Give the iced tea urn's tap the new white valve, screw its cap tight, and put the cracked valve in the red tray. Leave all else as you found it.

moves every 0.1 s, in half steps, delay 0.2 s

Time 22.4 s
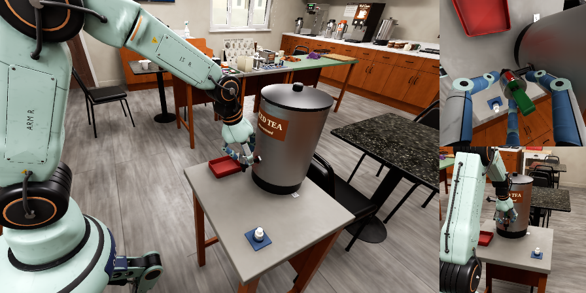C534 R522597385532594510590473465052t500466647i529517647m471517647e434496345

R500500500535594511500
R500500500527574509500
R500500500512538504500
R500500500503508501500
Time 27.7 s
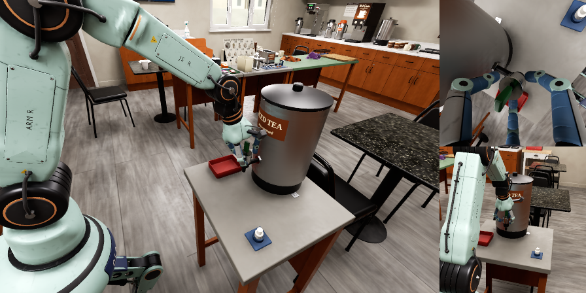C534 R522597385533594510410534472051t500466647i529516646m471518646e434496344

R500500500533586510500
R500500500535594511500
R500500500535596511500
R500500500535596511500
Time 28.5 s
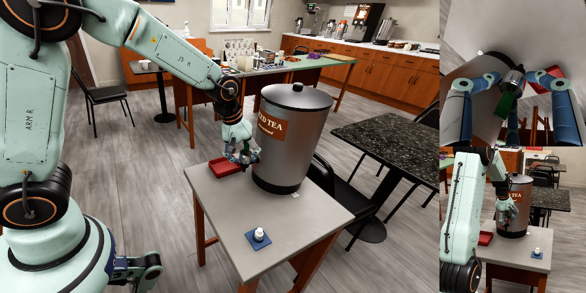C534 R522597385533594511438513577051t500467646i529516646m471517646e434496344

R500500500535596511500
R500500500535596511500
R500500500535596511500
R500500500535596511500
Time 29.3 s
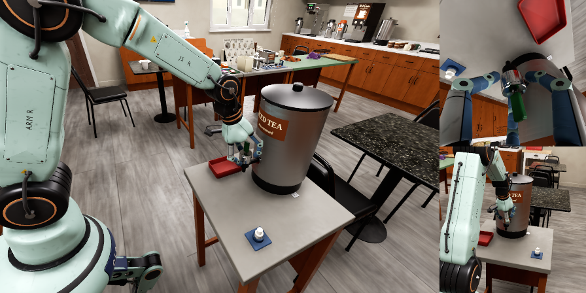C534 R522597385533594510569469565051t500467646i529516646m471517646e434496344

R500500500535596511500
R500500500535596511500
R500500500535594511500
R500500500535596511500
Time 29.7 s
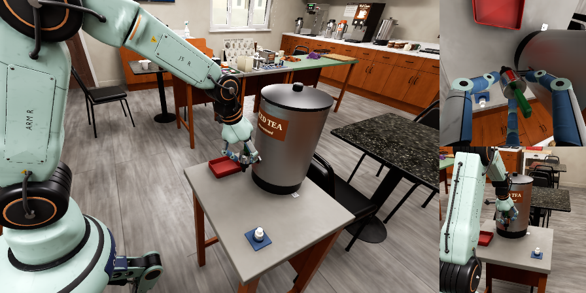C534 R522597385533594510594468493051t500467646i529516646m471517646e434496344

R500500500535596511500
R500500500535596511500
R500500500527574509500
R500500500512536504500
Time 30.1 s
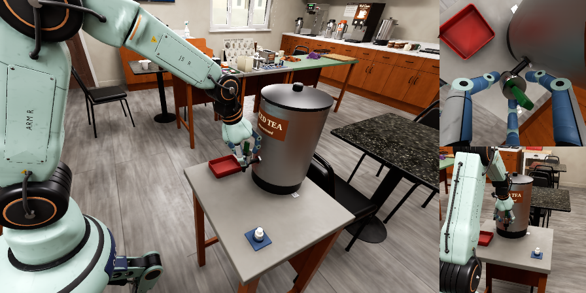C534 R522597385533594510566485426051t500467646i529516646m471517646e434496345

R500500500503510501500
hold
hold
Rt500505500i496498500m504498500
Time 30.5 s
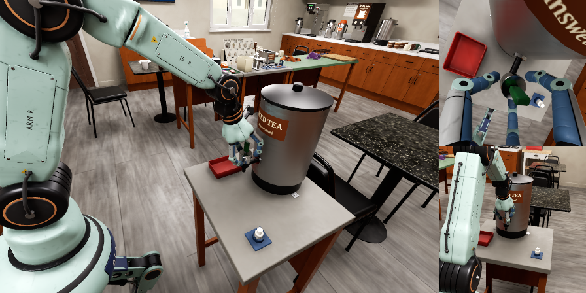C534 R522597385533594510537497407051t500467646i529516646m471517646e434496345

hold
Rt500505500
Rt500505500i496498500m504498500
Rt500505500i496498500m504498500
Rt500499500m504498500
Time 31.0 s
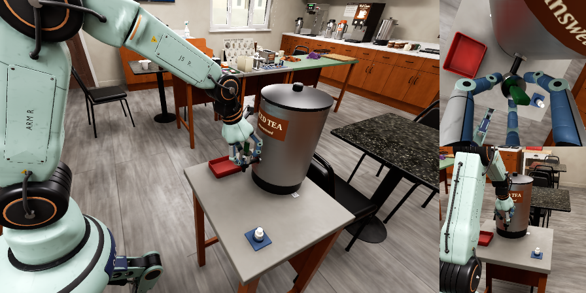C534 R522597385533594510537497407043t500471646i526515646m474515646e434496345

Rt500502499i497498499m503498499
Rt500506497i493496497m507496497
Rt500509497i491495496m509495496
hold
R500500500493478497500
R500500500480440494500m508495497
R500500500469414492500i492494497
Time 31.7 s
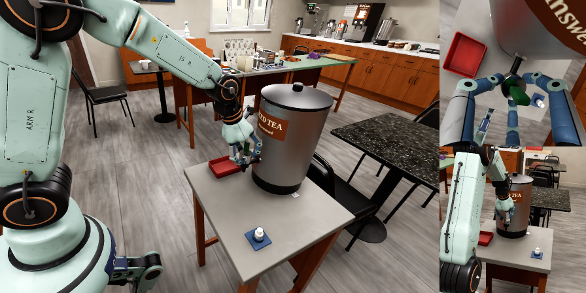C534 R522597385532594510537497407038t500474646i524514646m477514646e434496345

R500500500465406489500m509495497
R499500498466404488500
R501500497466404488500t500506498i493492496m509496496
R502500499464404488500
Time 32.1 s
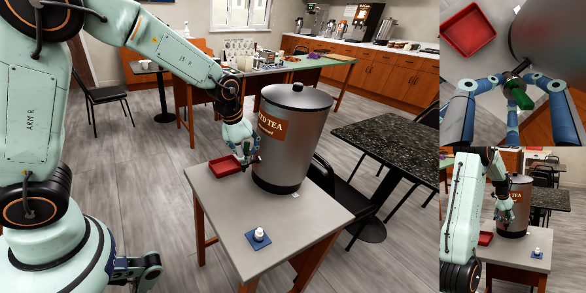C534 R522597385532594511584477452038t500475646i523516646m476513646e434496344

R502502499464402488500i492491496
R503502501464402488500
R503502501465404487500
R503502501466404488500
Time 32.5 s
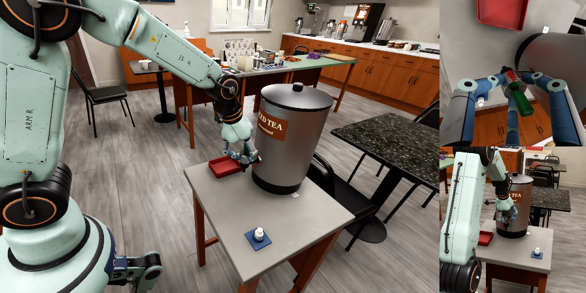C534 R522596385532594511590467526037t500475645i523514646m476514646e434496344

R503500501464404488500i494494498m510496497
R503500501464404488500
R503500501465404487500
R502498499466404488500i494496498m512496495
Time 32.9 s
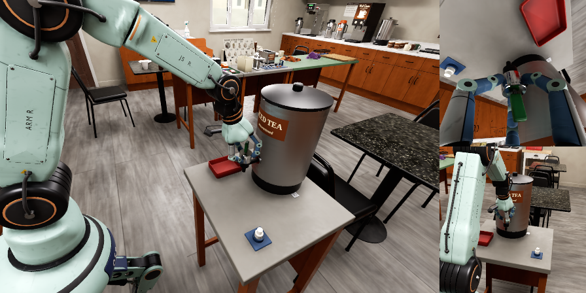C534 R522597385532594510553473580037t500474646i523512645m475513647e434496344

R500498500465404489500
R500500500464402488500
R500500500465404487500
R500500500465402487500
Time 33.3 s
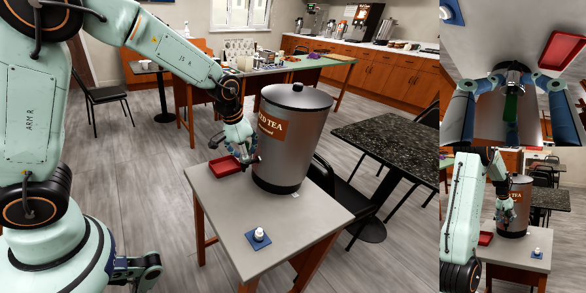C534 R522597385531594510474498597037t500474646i523512645m475512647e434496345

R500500500464404488500m511498496
R500500500465406487500
R500502500464402488500
R502500499464402488500
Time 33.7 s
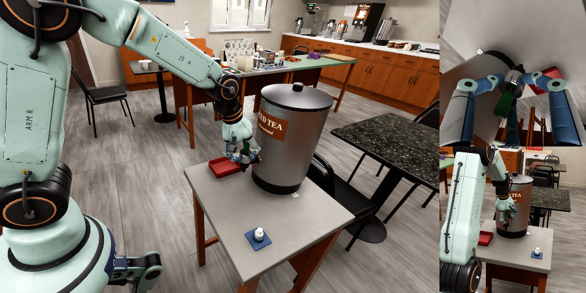C534 R522596385532594510423519561037t500473646i523513645m476512646e434496344

R500500500465404489500
R500498500473424491500m507497498
R500498500487462494500
hold
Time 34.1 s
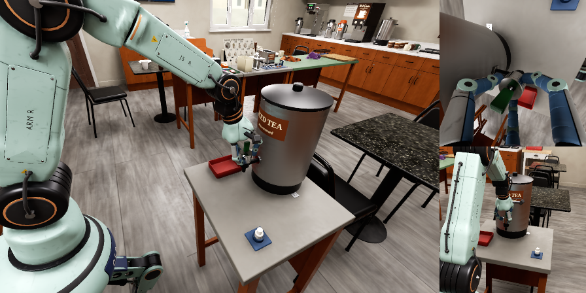C534 R522597385532594510406533489037t500472647i524513646m478514645e434496345

hold
Rt500507498i495496498m504497499
Rt500502500i498499500m502499500
Rt500499500i501501500m499500500
Rt500497500i503502500m498502500
Rt500496500i504502500m496502500
Rm497502500
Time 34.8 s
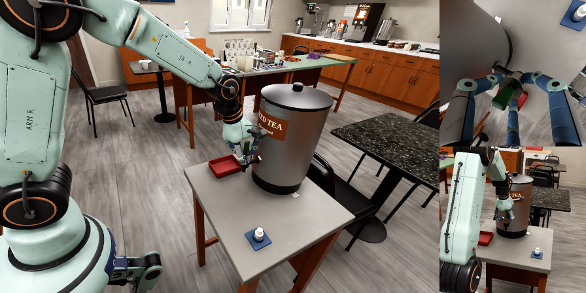C534 R522596385532594511410534472040t500471647i525513646m477514645e434496344

Rt500497499m498501500
Ri501501500m498501501
R500502500502506499500i501501500m498500501
R500500500511532502500m498500501
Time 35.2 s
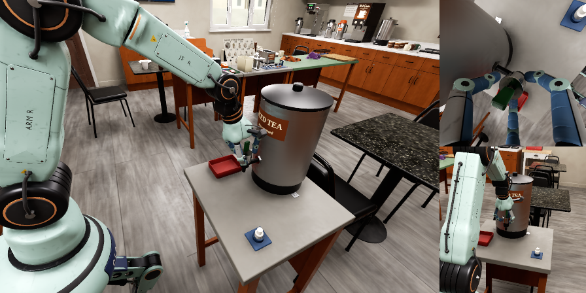C534 R522596385532594510410534472048t500467647i528515646m474516645e434496344

R500500500523562507500i501501500
R500500500528578511500m499500500
R500500500528578511500
R500500500529578508500
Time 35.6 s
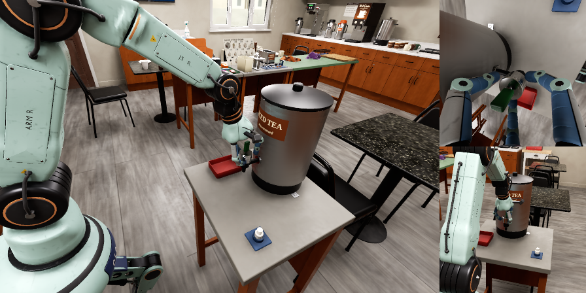C534 R522596385533594510406533505050t500466646i529516646m472516646e434496344

R500500500529578508500
R500500500529580508500
R500500500527574509500
R500500500516546506500
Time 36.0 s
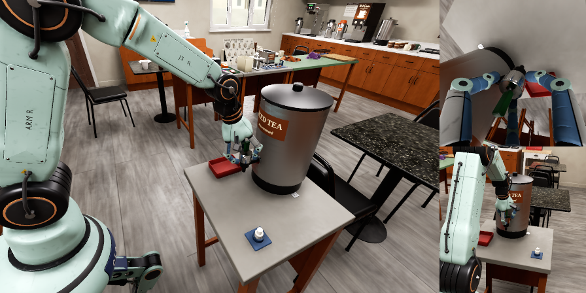C534 R522596385533594510430517569051t500466646i529516646m472516646e434496344

hold
hold
R500500500500500500500
hold
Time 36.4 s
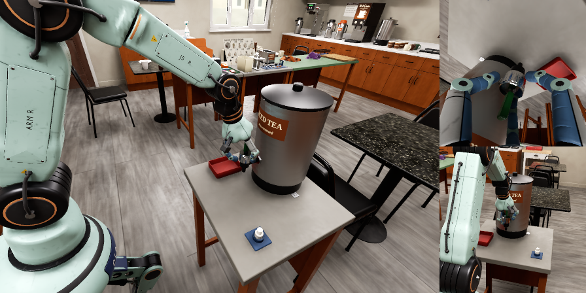C534 R522596385532594510445510583051t500466646i529516646m472516646e434496345

Rt500504500i496498500m504498500
hold
Rt500504500
Rt500504500i496498500m504498500
Rt500504500i500501500
Rt500504500i500501500m499500500
Rt500501500i498499500m501499500
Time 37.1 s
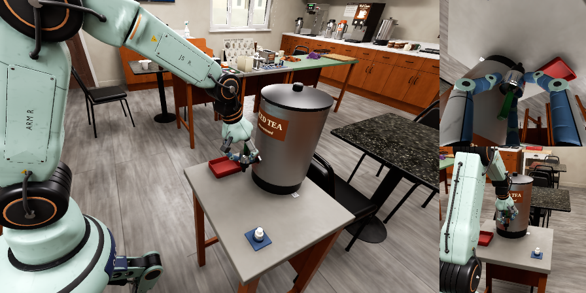C534 R522596385532594510445510583043t500471646i526515647m475515646e434496345

Rt500503499i493496498m506497498
Rt500506497i489493496m511494496
Rt500507497m511494496
R500500500499494498500
R500500500490466495500
R500500500477438493500
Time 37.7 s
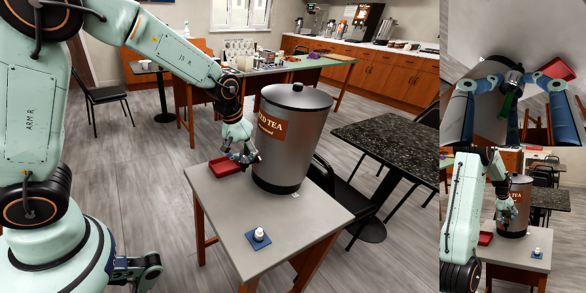C534 R522596385532594510444510582039t500473646i525514646m476514646e434496345

R500500500471424492500
R500500500471422492500m510496497
R500498500472420489500
R500498500473426491500
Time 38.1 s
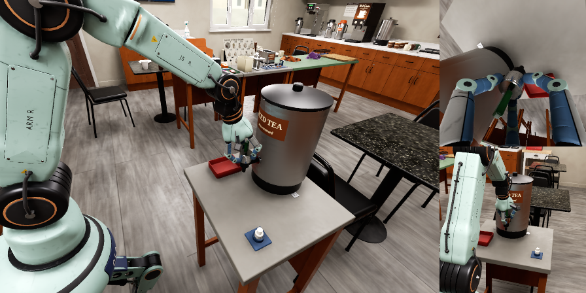C534 R522597385532594510415524547039t500472646i524514646m476513646e434496345

R500498500482454495500
R500498500493484497500
hold
Rt500508497i493493497m508497497
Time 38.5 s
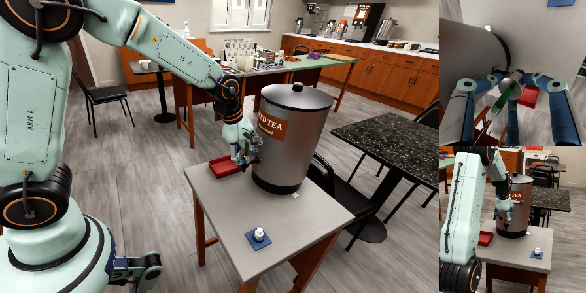C534 R522597385532594510405532503039t500472646i524514646m477513646e434496345

hold
hold
hold
R499496498
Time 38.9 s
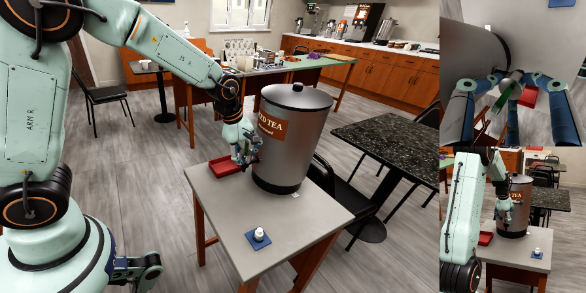C534 R522597385532594510405532503039t500472646i525514646m477513645e434496345

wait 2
Rt500506498i494495498m505497499
Rt500502499i498498499m502499499
Rt500499500i501501500m499501500
Rt500497500i503502500m497502500
Rt500496500i504502500m497502500
hold
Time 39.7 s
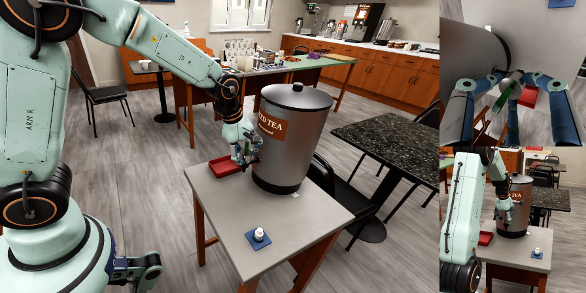C534 R522596385532594510405532503041t500471647i525514646m476514646e434496344

Ri501501500m498501500
Rt500499500i501501500
R500500500501504502500m498501501
R503500501508528512500
R503500501512556523500
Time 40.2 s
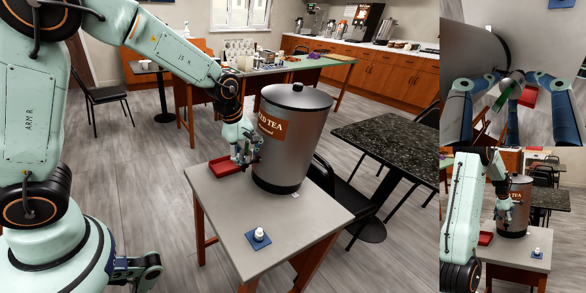C534 R522596385532594510405532504049t500467647i529516646m473516646e434496344

R504500502513570527500
R504500502510572527500
R503500501507574526500
R504502500504574526500
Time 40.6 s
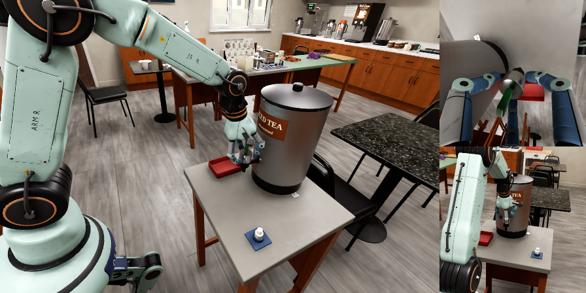C534 R522596385522597507409518537050t500467647i529517646m472517647e438498346

R504502500501572523500
R504500502500568522500
R501500502499542513500
R500502500499514506500
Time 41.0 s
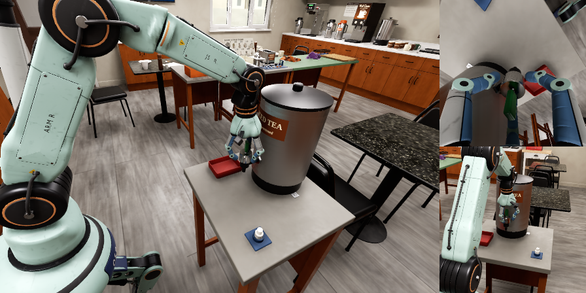C534 R523596385504600501446501584050t500467647i529517646m472517647e447503350

hold
hold
hold
hold
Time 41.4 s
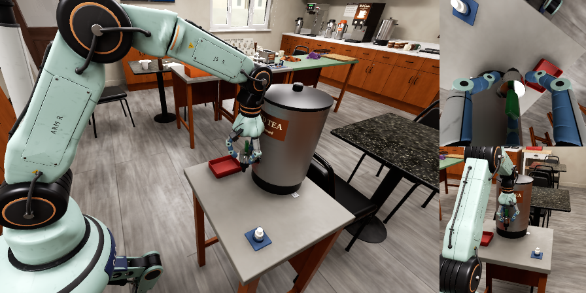C534 R522596385500600500457500590050t500467647i529517646m472517647e449504351

hold
R500502500
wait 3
Rt500505500i496498500m504497500
hold
Rt500505500m504497500
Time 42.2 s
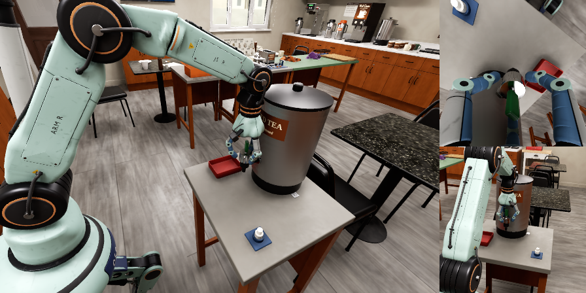C534 R522596385500600500457500590049t500468647i529516646m472516647e449504351

Rt500505500i496498500m505498500
Rt500505500i496498500m505498500
Rt500501500m501500500
R500500500t500501499i499500500m502499499
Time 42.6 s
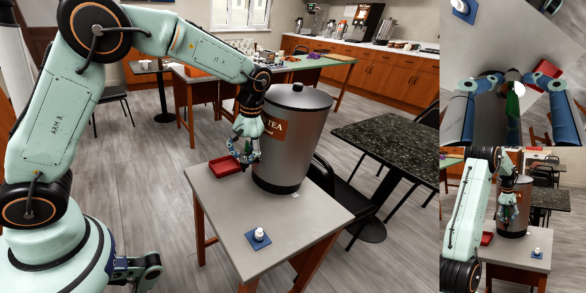C534 R523596385500600500457500590039t500473647i524514646m476514647e449504351

Rt500506498i495497498m507496497
Rt500510497i490494496m513493495
Rt500512495i486492494m516491493
R500500500500478500500
R500498500500438500500t500511496
R500496500499410498500t500507498i492495497m510494496
R500496500497402499500t500508497i491494496m511494495
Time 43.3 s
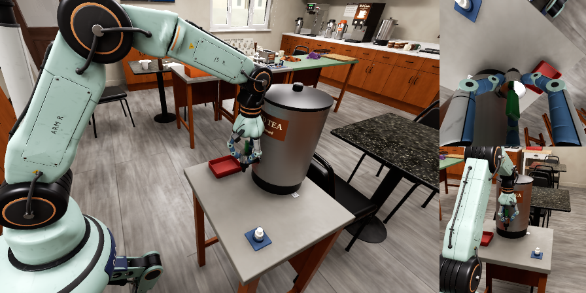C534 R523596385500600500446500584036t500475646i523513646m477513646e449504351

R500496500497400499500t500509497i490493496m512493495
R500498500498400501500t500511496i488493495m514492494
R500498500500424500500i487493495m514491494
R500498500500462500500
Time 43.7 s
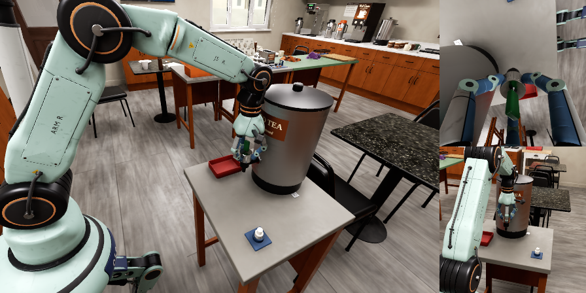C534 R523596385500600500404500527036t500475646i523513646m478513646e449504351

Ri487493494
Rt500510496i489494495m511493495
Rt500508497i491496496m509494496
R500494500
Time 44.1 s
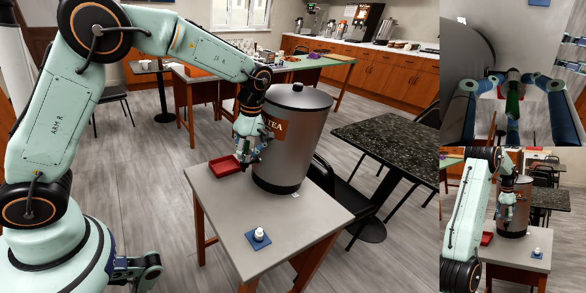C534 R523596385500600500400500501036t500475646i523513646m478513646e449504351

R500482500
R500468496i491495497
R498456489501504497500
R497458469503510493500
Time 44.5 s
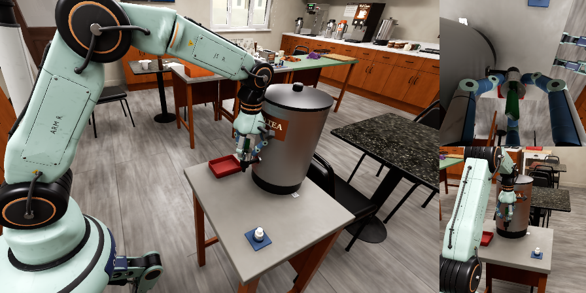C534 R523593385500600500400500501036t500475646i523513646m477513646e448504350

R492470439504518488500
R489488419505526485500
R488502415506530484500i490494496m510493496
R492530432508528483500t500509496i489493495m512492495
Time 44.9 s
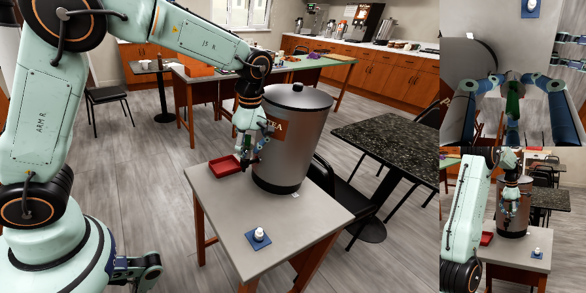C534 R522586376507600502401506511036t500475646i523513646m477513646e442499346

R496568453507528486500t500511496i487493495m513491494
R497590473506526491500i487493494m514491494
R497600481503524498500
R500600488500516507500
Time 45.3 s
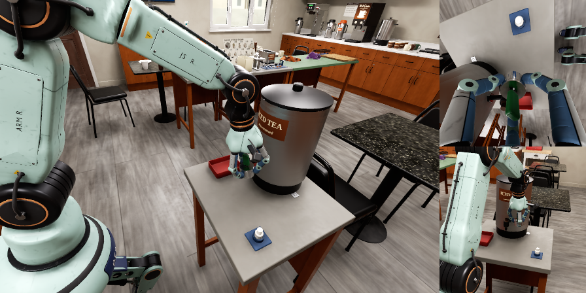C534 R521596363518598505407515533036t500475646i523513646m477513646e434495341

R504596495495506522500
R504590500493502526500
R503582501493500523500t500509497i490494496m512492495
R501566502497500514500t500508497i491495497m510493496
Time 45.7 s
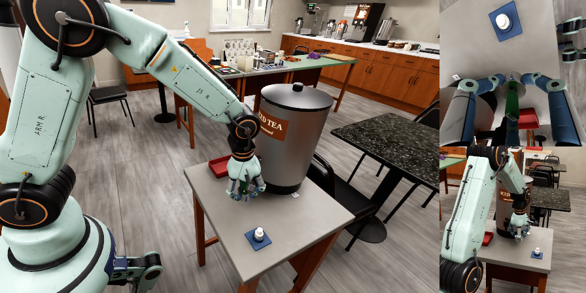C534 R521617360509600503409507542036t500475646i523513646m477513646e446501343

R501548502499500506500i492495497
R500536500i491495497
R500526500
R500516500
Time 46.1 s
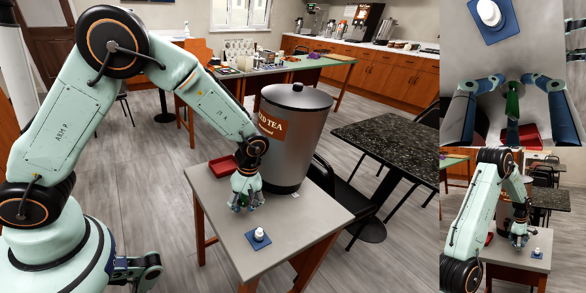C534 R521631361500600500409500542036t500475646i523513646m477513646e459510346

hold
R500504500t500509497i489494496m511493496
Rt500510496i488493495m512492495
Rt500511496i487492494m513491494
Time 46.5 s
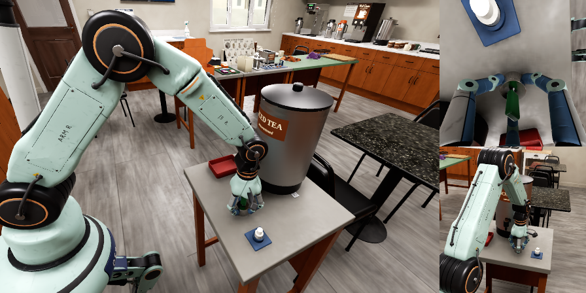C534 R521632360500600500409500542036t500475646i523513646m477513646e459511346

Rt500506498i493496497m507495497
Rt500499500i500500501m500500501
Rt500498500i502501500m498501500
Rt500496500i504502500m496502500
Rt500492500i507504500m494504500
Rm494504500
Ri503502500m496502500
hold
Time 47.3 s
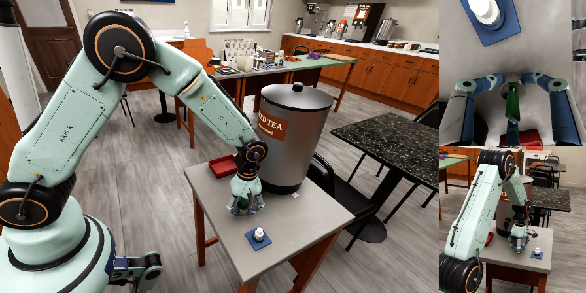C534 R521633361500600500409500542044t500470646i527515646m474515647e460511346

R500486500
R500462500
R500436500501500497500
R497418499501500494500
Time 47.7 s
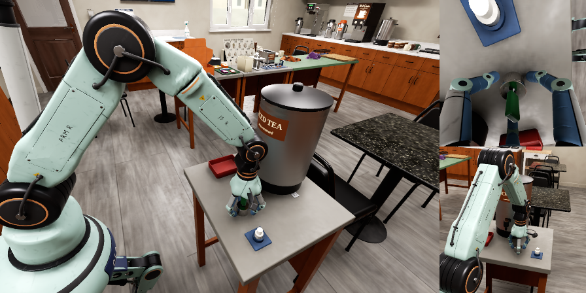C534 R521632361500600500409500542053t500465646i530517646m470517647e459510346

R497410499503500486500
R496410498505500478500
R496412505507500474500
R496412517508500476500
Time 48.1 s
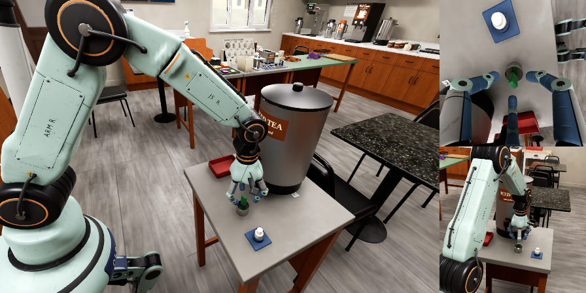C534 R521616361506600501409505542053t500465646i530517646m470517647e449503344

R500416533505500485500
R505422552503500498500
R509438566499500510500
R511460576495500522500
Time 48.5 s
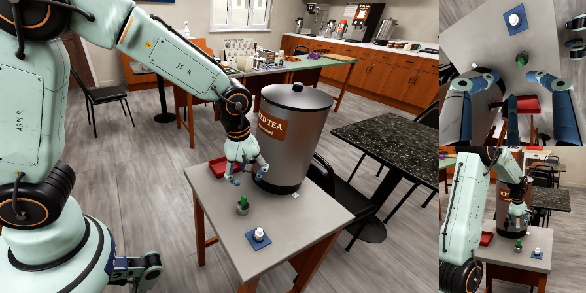C534 R520597364522597506411517542053t500465646i530517646m470517647e433495341

R511482576492500529500
R511500566492500529500
R509508544494500520500
R503506519
